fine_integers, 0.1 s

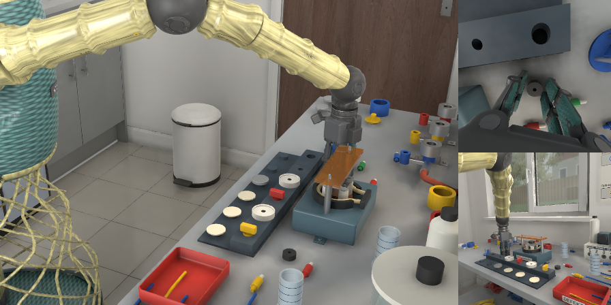R 935 -105 20, 0 0 -100, 76 65 0, 36. Camera 680 -1482 747, -1 90 -45, 100 2 1
93505,-10462,1964,13182,28500,7,3614

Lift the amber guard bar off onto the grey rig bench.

93428,-10490,3627,13556,28329,9,3617
